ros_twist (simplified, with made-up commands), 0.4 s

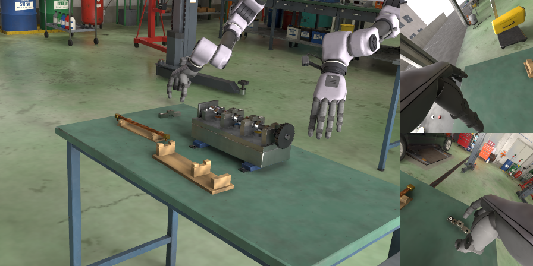R 229 -616 91, 14 -4 -99, -56 -82 -4, 34, tips 15 13 124, 24 81 126, 5 44 74, -11 40 66, -27 38 59. L 706 -47 209, 0 0 -100, -100 0 0, 96, tips 15 12 123, 26 -105 124, 5 -106 125, -16 -106 122, -40 -102 103. Base. Camera 1997 36 609, -90 -28 -33, -32 95 6

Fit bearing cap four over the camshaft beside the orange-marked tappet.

right_twist: {linear: {x: -0.050, y: -0.060, z: -0.069}, angular: {x: 0.01, y: 0.01, z: -0.72}}
right_gripper: {position: 0.034}
right_thumb: {thumb_x: 0.000, thumb_y: 0.000, thumb_z: 0.000}
right_index: {index_x: 0.000, index_y: 0.000, index_z: 0.000}
right_middle: {middle_x: 0.000, middle_y: 0.000, middle_z: 0.000}
right_ring: {ring_x: 0.000, ring_y: 0.000, ring_z: 0.000}
right_little: {little_x: 0.000, little_y: 0.000, little_z: 0.000}
left_twist: {linear: {x: 0.000, y: 0.000, z: 0.000}, angular: {x: 0.00, y: 0.00, z: 0.00}}
left_gripper: {position: 0.096}
left_thumb: {thumb_x: 0.000, thumb_y: 0.000, thumb_z: 0.000}
left_index: {index_x: 0.000, index_y: 0.000, index_z: 0.000}
left_middle: {middle_x: 0.000, middle_y: 0.000, middle_z: 0.000}
left_ring: {ring_x: 0.000, ring_y: 0.000, ring_z: 0.000}
left_little: {little_x: 0.000, little_y: 0.000, little_z: 0.000}
cmd_vel: {linear: {x: 0.000, y: 0.000}, angular: {z: 0.000}}
